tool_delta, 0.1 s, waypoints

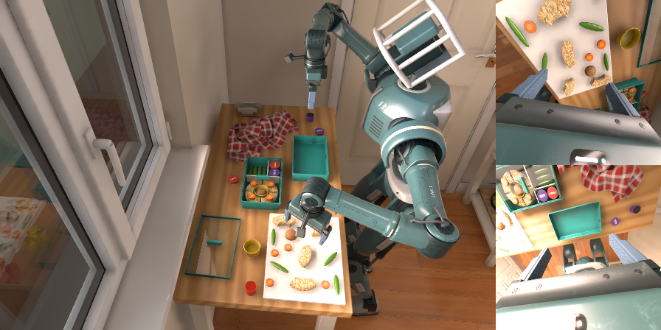R 199 793 1160, 0 100 0, 10 0 100, 110. L 142 950 703, -4 98 17, -79 -14 60, 110. Base. Camera 1099, -2 70 72, 100 3 0

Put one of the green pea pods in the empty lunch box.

R500500500 L505504512500498492500 B499500500
